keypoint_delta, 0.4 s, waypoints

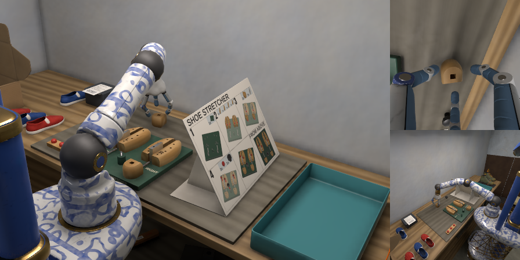R -134 675 1520, 8 98 21, 77 -19 61, 69, tips 0 -43 146, 37 21 147, -37 21 146. Base. Camera 754, 1 45 89, 100 -3 0

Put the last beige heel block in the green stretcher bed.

R502542500497501497503499503t500500500i500500500m500500500 B500500500
